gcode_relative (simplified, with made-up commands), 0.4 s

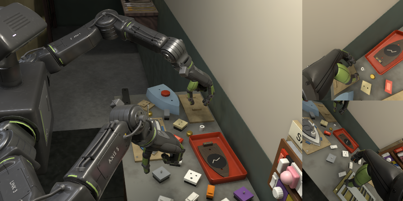R 418 -226 153, 0 0 -100, 94 34 0, 68, tips 15 5 125, 24 88 126, 6 88 126, -10 40 66, -21 39 59. L 615 77 141, -1 0 -100, -100 6 1, 31, tips 15 -24 124, 24 -70 126, 6 -70 125, -10 -40 66, -21 -39 60. Base. Camera 271 -856 782, 15 82 -55, 99 -16 3

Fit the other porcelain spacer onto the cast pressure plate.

T1 G91 G1 X0.0 Y0.0 Z0.0 A0.0 B0.0 C0.0 S68.2
T2 G91 G1 X24.9 Y8.5 Z-69.2 A0.1 B-0.1 C-0.2 S31.4
